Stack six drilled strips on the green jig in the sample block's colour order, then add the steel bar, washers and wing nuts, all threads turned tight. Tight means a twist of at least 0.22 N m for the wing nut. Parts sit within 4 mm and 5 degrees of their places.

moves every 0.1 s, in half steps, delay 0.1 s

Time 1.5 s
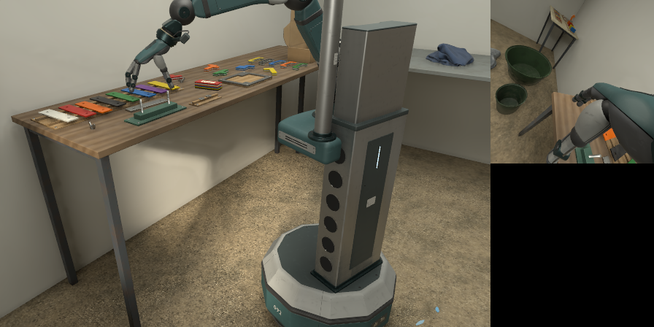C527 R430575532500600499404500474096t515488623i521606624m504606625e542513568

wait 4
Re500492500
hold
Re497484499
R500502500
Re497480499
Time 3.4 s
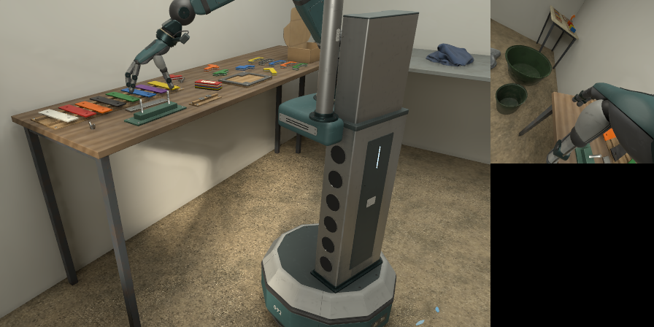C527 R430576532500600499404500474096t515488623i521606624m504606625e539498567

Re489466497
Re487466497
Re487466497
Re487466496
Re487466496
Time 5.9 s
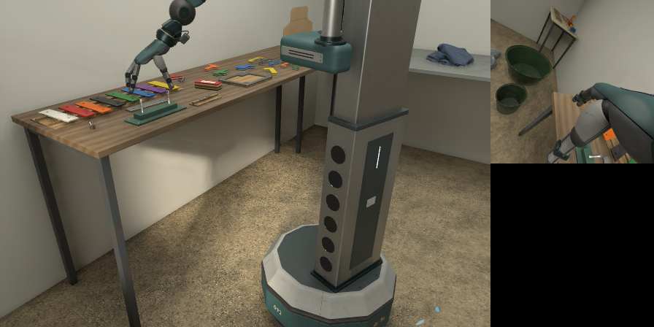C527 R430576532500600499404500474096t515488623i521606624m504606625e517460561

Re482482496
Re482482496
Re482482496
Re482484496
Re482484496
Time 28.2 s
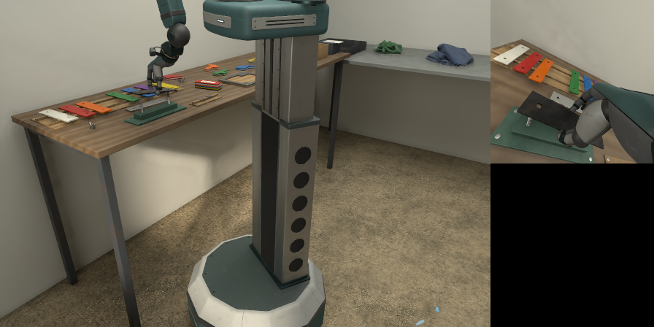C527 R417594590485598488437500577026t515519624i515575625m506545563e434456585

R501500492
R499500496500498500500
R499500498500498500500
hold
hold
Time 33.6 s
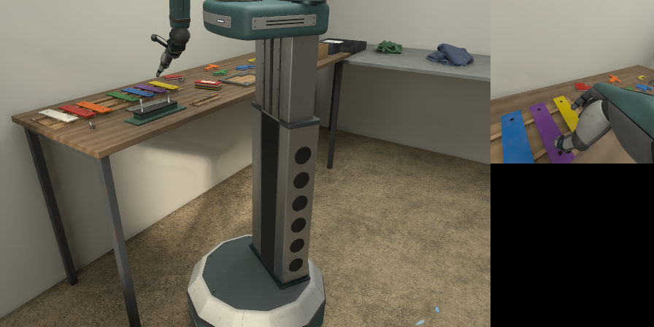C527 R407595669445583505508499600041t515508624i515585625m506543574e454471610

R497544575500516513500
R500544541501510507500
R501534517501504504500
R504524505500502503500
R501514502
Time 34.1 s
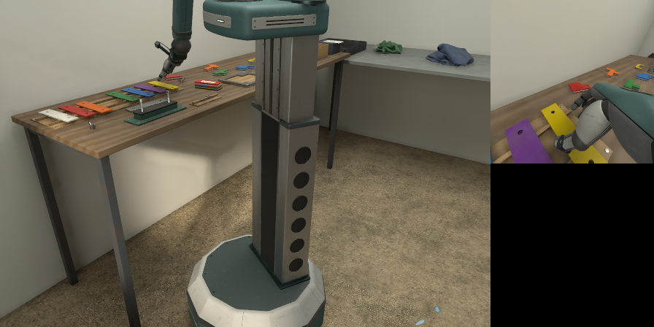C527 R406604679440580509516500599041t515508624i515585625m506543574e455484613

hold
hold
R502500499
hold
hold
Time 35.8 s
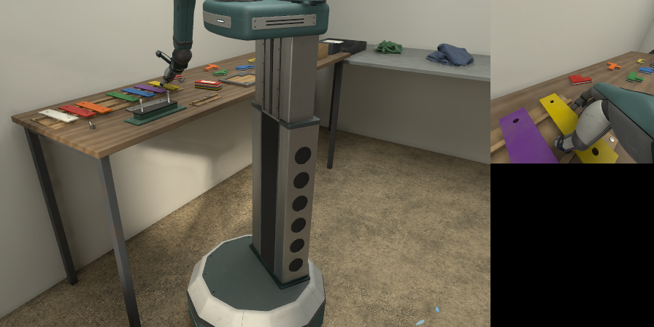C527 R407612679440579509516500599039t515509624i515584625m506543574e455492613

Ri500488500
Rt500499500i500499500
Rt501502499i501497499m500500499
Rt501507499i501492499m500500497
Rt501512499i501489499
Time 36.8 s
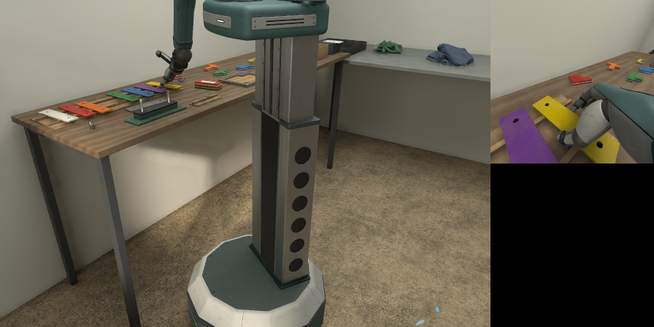C527 R407612679440579509516500599027t515518624i516576626m506543569e455492613

R502474499
R501448492502498499500m500500497
R503424463502494496500
R507416430500488490500m500500497
R508432397501480486500
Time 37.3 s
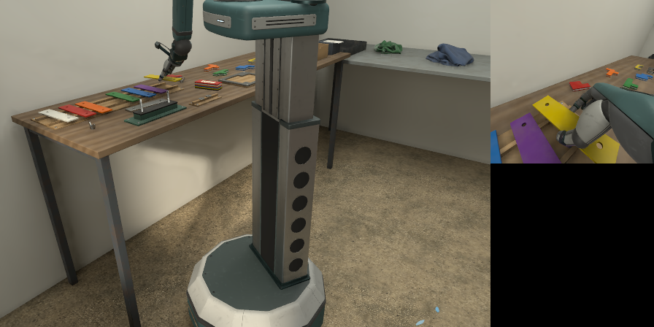C527 R408598671442581508512499599027t515517624i515575625m506543565e454476611

R510458375502476483500
R510478362500472482500m500501499
R509484360500470482500
R509484360500470482500
R511484359502468483500
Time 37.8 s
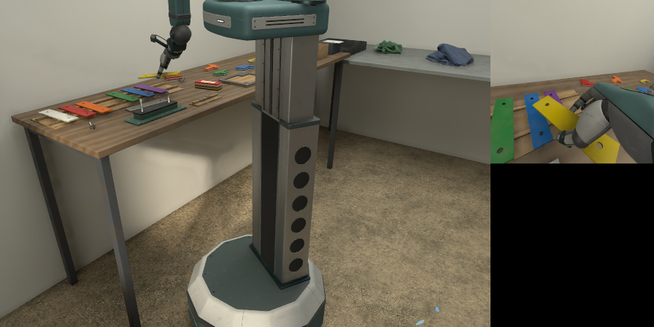C527 R412591637455589497487497599027t515517624i515575625m506544563e449459602

R509486357502464483500
R508486359503462482500
R508486359504460483500
R509486360503458485500
R508486369503458485500
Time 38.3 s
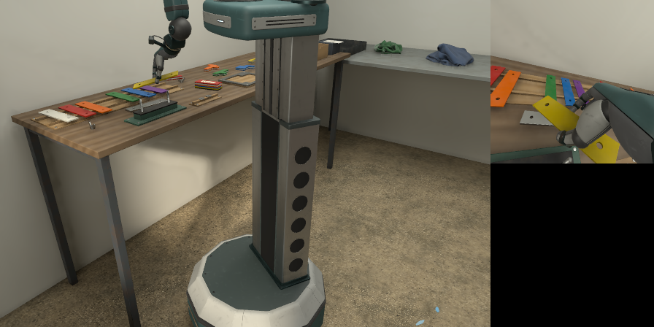C527 R416587605470595489458498591028t515517624i515575625m506544563e443452592

R505490384504458486500
R497498414509458485500
R490508444515454480500
R482516476522448477500
R477520498529444476500
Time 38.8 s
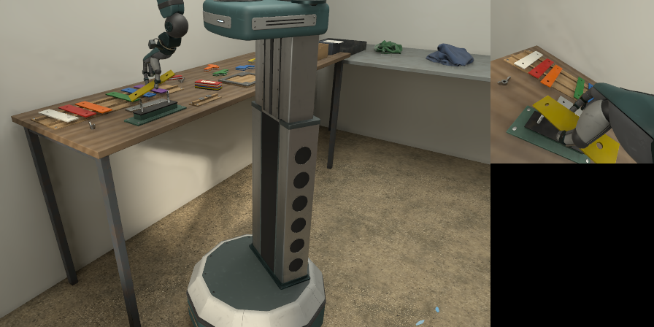C527 R417588583493599493423499564028t515517624i515575625m506544563e434448578

R476520509533442478500
R478518511536442481500
R479518509540442485500
R478520508544442490500
R478522505545446494500
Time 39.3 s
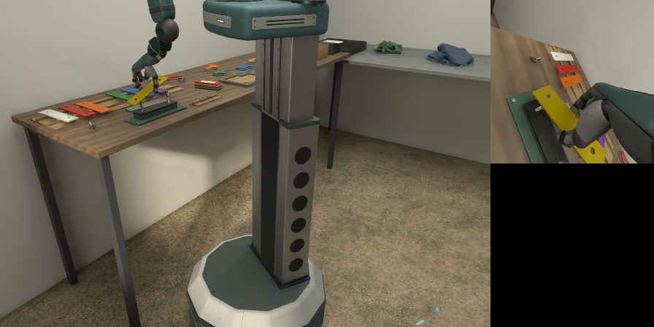C527 R412592587505597523402500521027t515517624i515575625m506544563e431451577

R480520501541452497500
R484516500533464499500
R492510499521478501500
R496506498511488501500
R499502498503498500500
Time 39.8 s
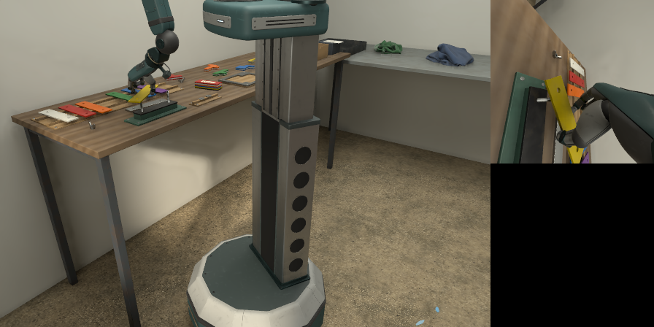C527 R408596588494586550401500488027t515518624i515574625m506544563e426461575

R503498500493508501500
R508494504483518501500
R514490504470532501500
R519488505462544501500
R529490507461550503500
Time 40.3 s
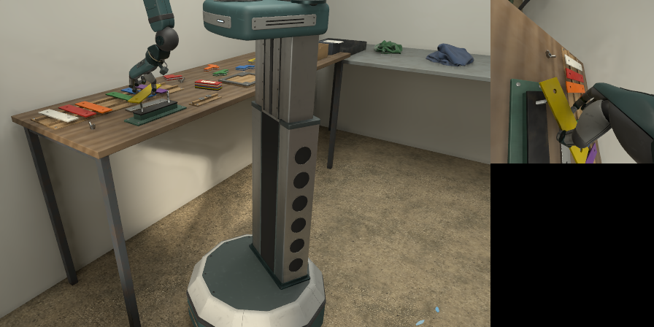C527 R410595588502594533400499509027t515518624i515574625m506544563e429456577

R533494509465548505500
R530496509475538505500
R521498506485524504500
R511500504494512502500
hold
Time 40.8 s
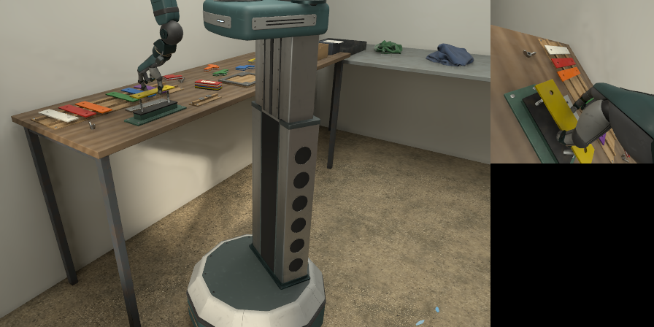C527 R416594589505599513407500537027t515518624i515574625m506544563e432454580

hold
hold
hold
R501504502
R501508502
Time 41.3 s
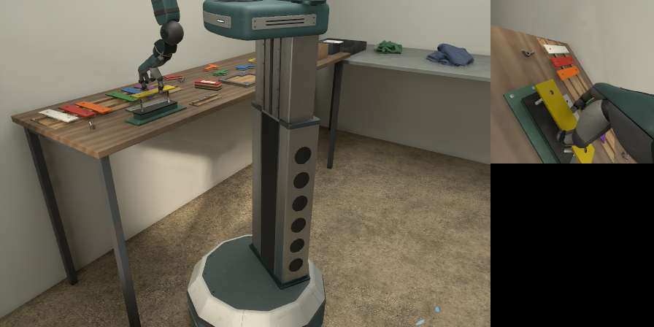C527 R417594589505599513407500538027t515518624i515574625m506544563e432454581

R501510502
R500510500
R500510500
R500512500
hold
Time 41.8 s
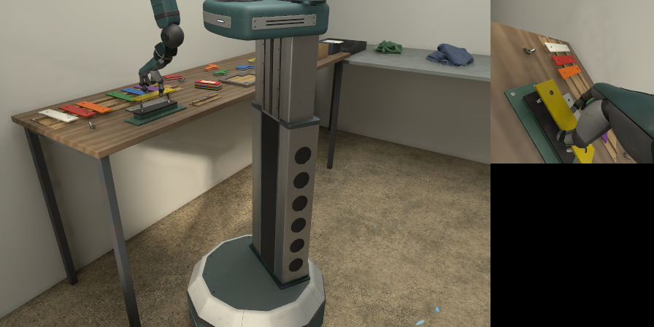C527 R417597589506599513407500538027t515518624i515574625m506544563e431457582

hold
hold
R500506500
R500512500
R500524500
R500532500
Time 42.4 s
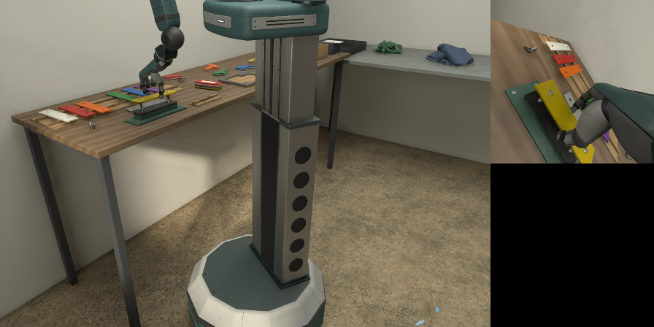C527 R417599589505599514407500538027t515518624i515574625m506544563e431459582

R500534500
R500530500t500511498i501491499m500501500
R502522499t500504500i500497500m500501500
R500514500t500499500i500501500m500499500
Rt500497500i500502500m500499500
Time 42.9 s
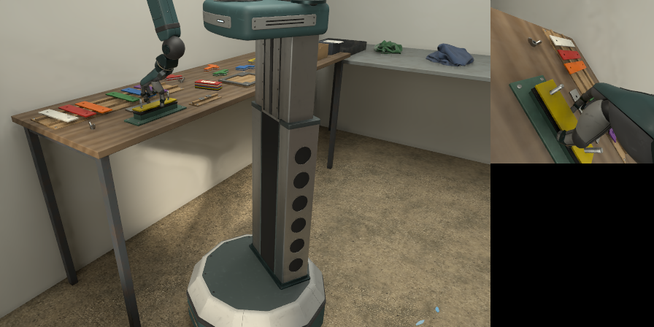C527 R417607589506599513407500538028t515518624i515575625m506545563e428468584

hold
hold
hold
hold
R500478503498504504500t500492500i500508500m500499505
R496456511495512507500t500491500i500510500m500500506
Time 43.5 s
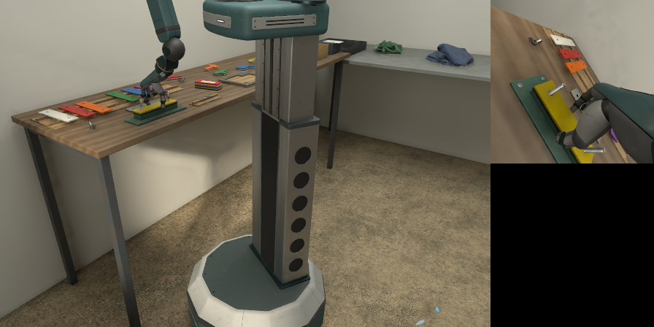C527 R417607589505599513407500538031t515515624i515577625m506544563e428468584

R484444534492526512500i500509500m500500506
R473444559486538517500m500500506
R464456576484544521500i500502500m500500506
R461472584484546524500
R457486590484546524500
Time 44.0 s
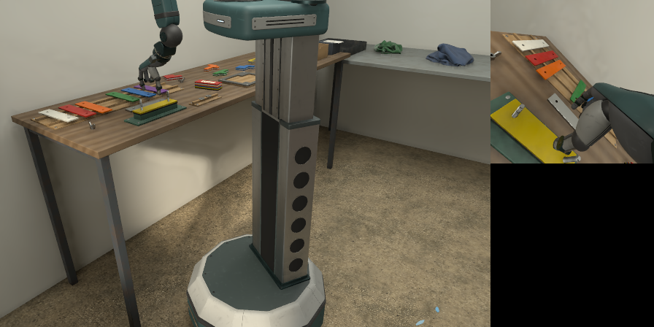C527 R411595599495600504420494560044t515506624i515587625m506543572e435456586

R457492593483544527500
R457496595483544527500
R457500598483544527500
R455504599483542530500
R455510599484542531500
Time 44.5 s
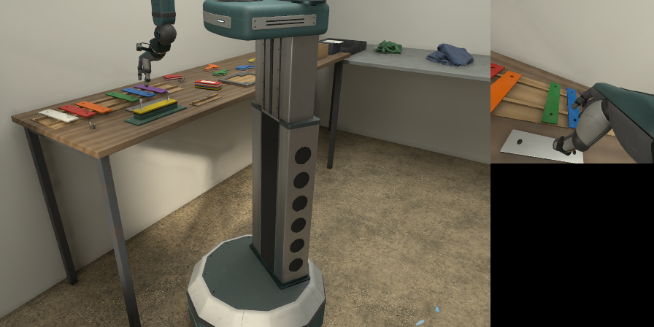C527 R397593626469595494457491590045t515506624i515587625m506544574e440461595

R457516598484540531500
R461526592484538531500
R470536574486532527500
R480542551489524522500
R489540527496514514500
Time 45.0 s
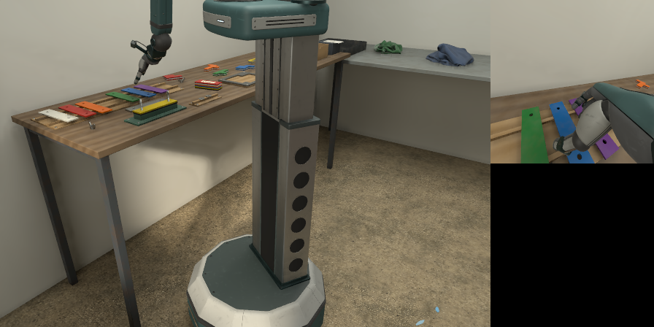C527 R386598647445584495487498599045t515506624i515588625m506544574e441473600

R497530513498506507500
R501520504500502503500
R503512503500502503500
R503506500
hold
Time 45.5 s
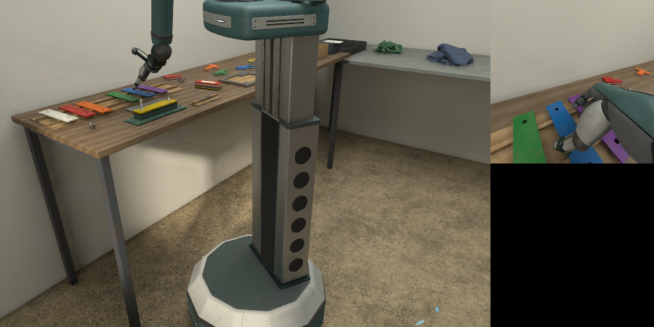C527 R384605651439579497495500600045t515506624i515588625m506544574e440482602

hold
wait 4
R503506500
R504516499
R503526497
R503530497
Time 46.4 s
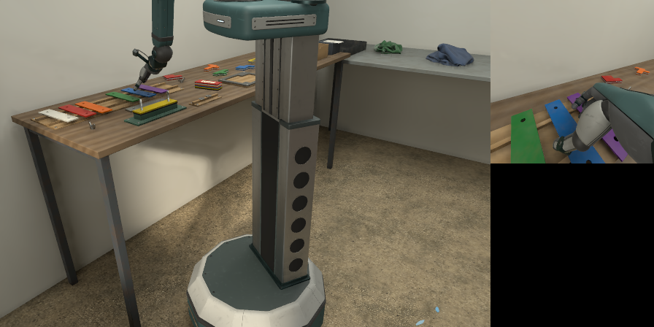C527 R385607650439579497495500600045t515506624i515588625m506544574e440485602

R503526497
R500518500
hold
hold
hold
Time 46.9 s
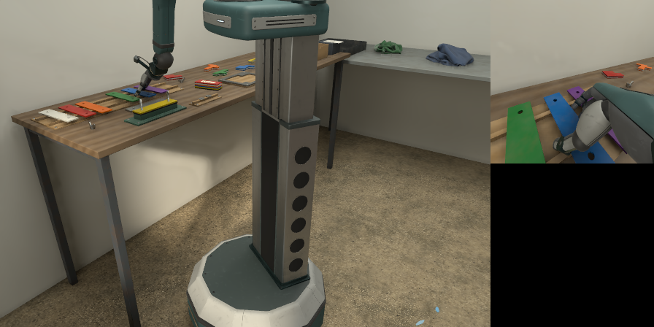C527 R385612650439579497495500600045t515506624i515588625m506544574e440489602

Rt500512500i500487500
hold
Rt500511500i500488500
Rt501499500i501501500
Rt501502500i501498500m500500498
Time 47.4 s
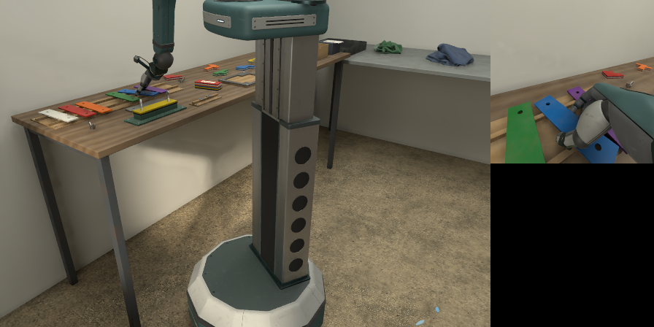C527 R385612650439579497495500600031t515515624i515577625m506544574e440489602

Rt501508499i501492499m500500497
Rt501514498i501486498
Rt501514498i501486498m500500497
Ri501486498m500500497
Rt501513498m500500497
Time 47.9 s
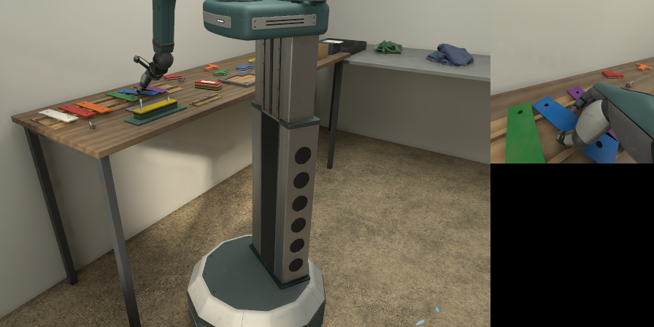C527 R385612650439579497495500600027t515517624i515575625m506544569e440489602

Rm500500497
R502488499t501514498m500500497
R502466499
R507438484502496496500m500500497
R520416458502490490500
R533418426504484486500
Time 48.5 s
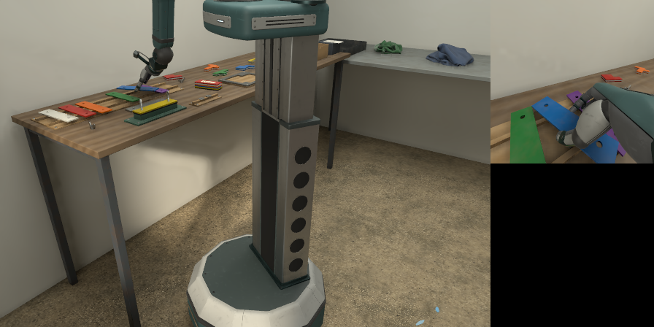C527 R387603648440580496493499600027t515517624i515575625m506544565e441476601

R545440401504480483500m500501498
R549464384505474481500
R551476377505472478500
R551480377506470479500
R553482376506468479500
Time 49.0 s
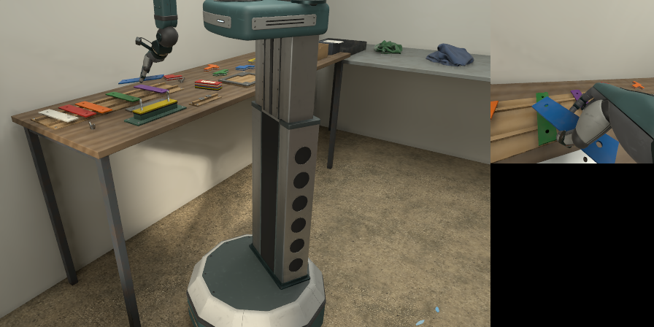C527 R400591621456589490473497596028t515517624i515575625m506545563e440457593

R552482374506466479500
R550482375506464479500
R547484384506464482500
R539486400506466482500
R526494424509464482500
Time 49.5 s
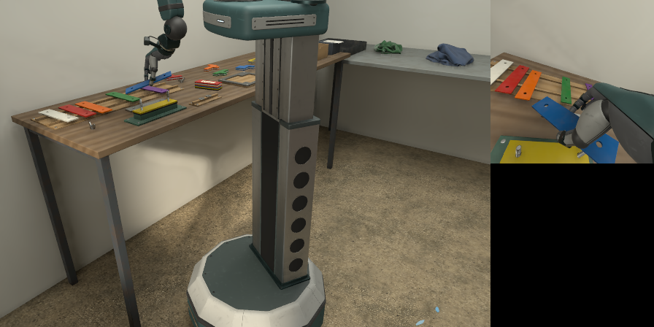C527 R414586591475596486445498583028t515517624i515575625m506545563e436449583

R506506451515458480500
R492514475522452477500
R483518496526448476500
R478520508533444478500
R479518512536444481500
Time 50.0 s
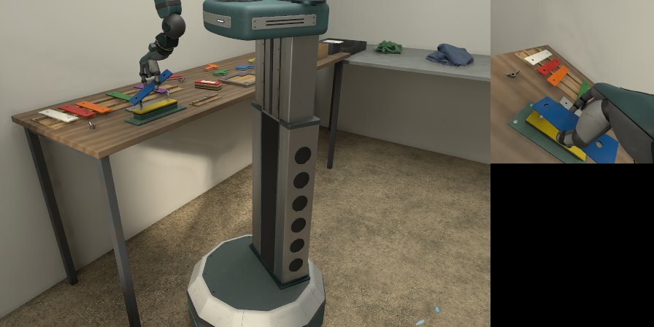C527 R416588584496600496418499558028t515517624i515575625m506545563e434449578

R479518512538444484500
R479518509539446488500
R478520505540448492500
R478520502541450497500
R483518498536460499500
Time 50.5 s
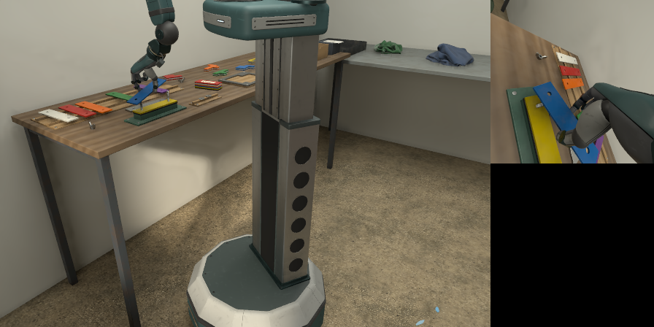C527 R411593588503595532401499511027t515517624i515574625m506545563e429455576

R489514499526472500500
R494508499516484500500
Rt500513498
R502500499497504500500
R506496501487512500500
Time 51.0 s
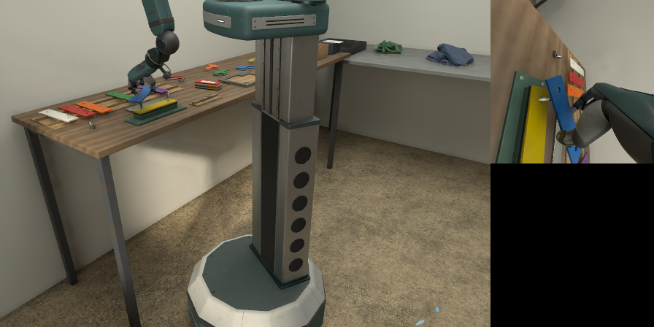C527 R407596588494586550401500488027t515518624i515574625m506545563e426461575

R513492503477526501500
R517488504466540502500
R524488506461548503500
R533492509463550505500
R533496509471544506500
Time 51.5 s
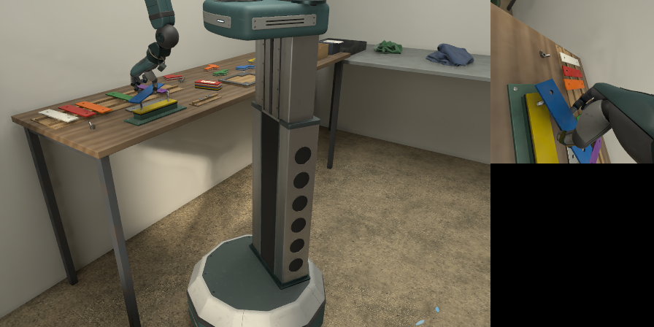C527 R412594588504596526402499519027t514518624i515574625m506545563e431455579

R526498507481530505500
R515500506491518502500
R508500504
R501500502499502498500
hold
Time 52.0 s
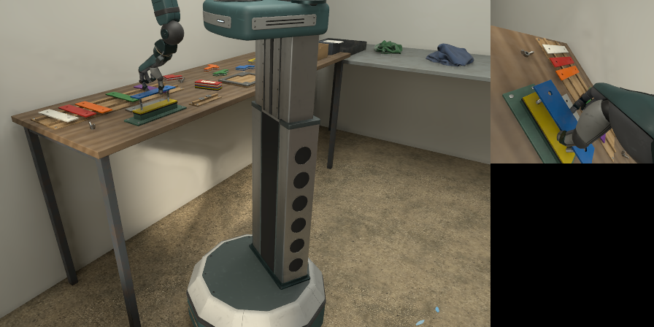C527 R417594589505599513408500539027t514518624i515574625m506545563e433454581

hold
hold
R501504502503502503500
R503508500502502506500
R503510500502502506500
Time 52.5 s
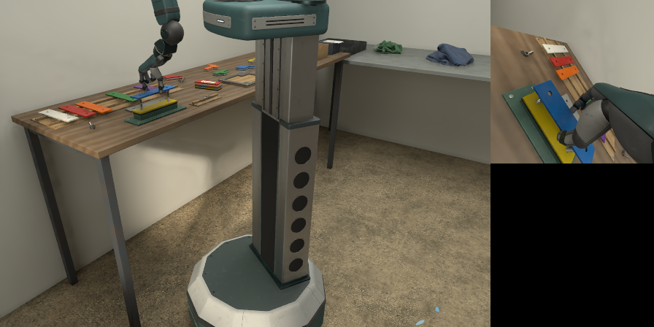C527 R417594589505599513408499539027t514518624i515574625m506545563e432454581

R500508500
R500510500
R500510500
hold
R500502500
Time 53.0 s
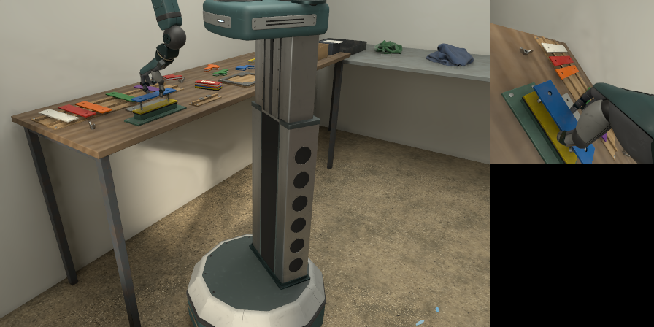C527 R417597589502599514408497540027t514518624i515574625m506545563e431459582

hold
hold
R500508500
R500520500
R500532500
R500538500t501510499i501490498
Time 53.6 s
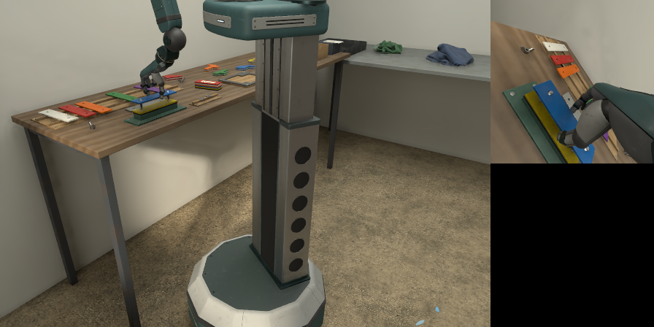C527 R417599589502599514408497540027t514518624i515574625m506545563e430461583

R500532500t500503500i500497500
R500520500t500499500i500501500
R502510499t500497500i500504500
hold
hold
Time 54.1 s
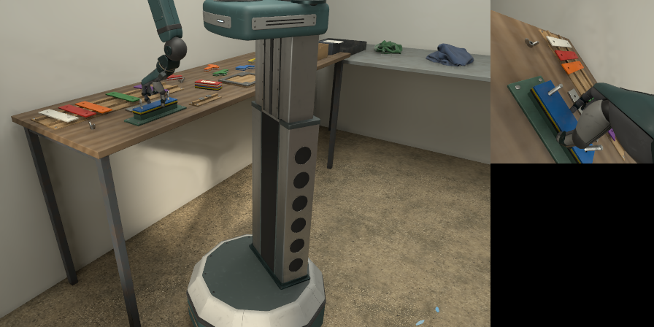C527 R417606589502599514408497540031t514515624i515577625m506545563e428468584

Ri500502500m500499503
Rt501500500i500501500m500500506
Rm500500506
Rm500500506
Rm500500505
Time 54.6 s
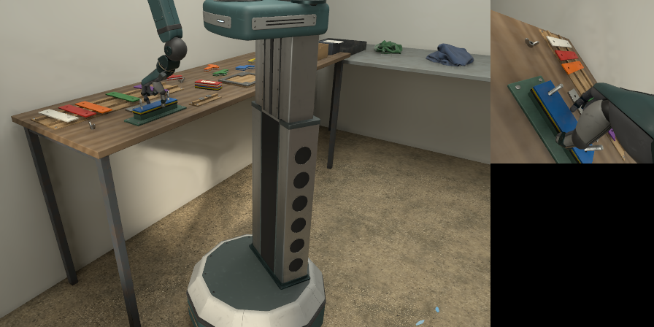C527 R417606589502599514408497540032t515514624i515579625m506544569e428468584

R498496501t500495500i500505500m500499505
R496478501503496500500
R486458501508490501500t500496500
R459448503518476500500
R430450506526464500500
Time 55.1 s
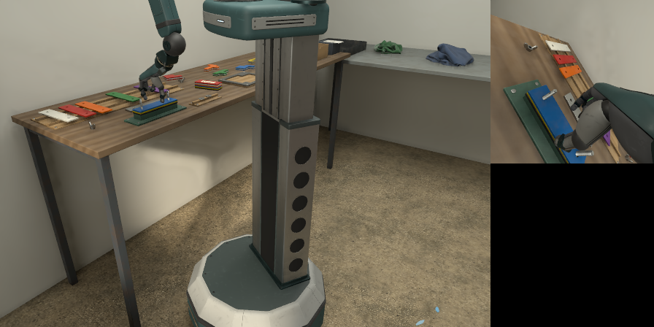C527 R413599590501598520405494531038t515510624i515583625m506543574e429461581

R407462510531458500500
R397478510534458500500
R391490512535458502500
R388498512538460502500
R385504512539460504500
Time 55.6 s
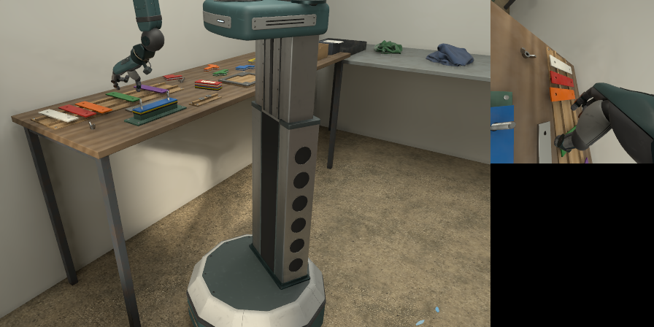C527 R386593594488587548401490492038t515510624i515583625m506543574e425460573

R382508512541462502500
R385518512541464502500
R391528510539468504500
R415540508535474505500
R441546504527482504500
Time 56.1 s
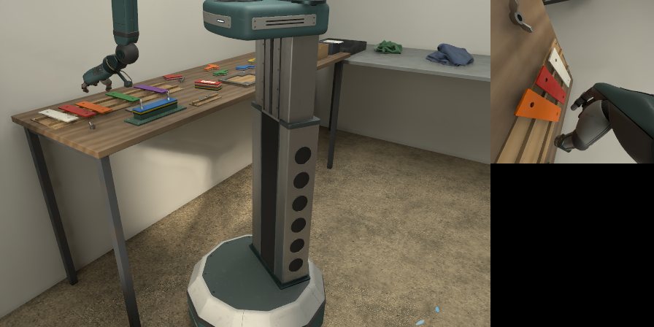C527 R357598599468565569408497460038t515510624i515584625m506543574e419475569

R470542501515490503500
R487532497507494502500
R497520497503498500500
R499512498
R500506500500500500500
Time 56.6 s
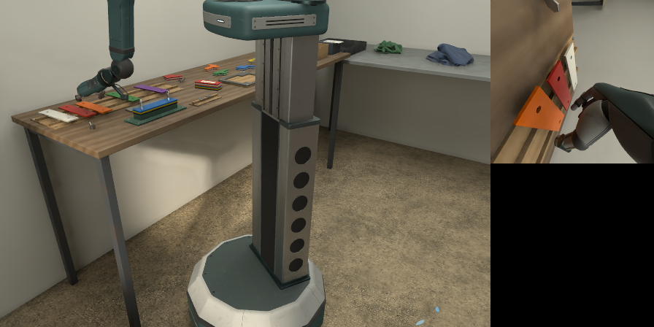C527 R353605599464559572411500455038t515510624i515583625m506543574e417485569

hold
hold
R501506502
R503516503
R504526505
R502532506
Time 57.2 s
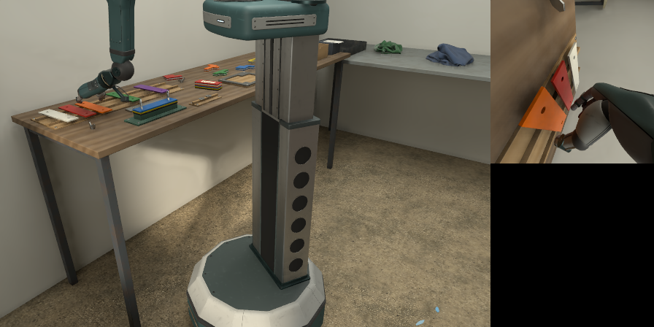C527 R353607600464559572410500456038t515510624i515583625m506543574e417488569

R503528503500500500500
R500518500
R500508500
R500504500500500500500
Ri501501500
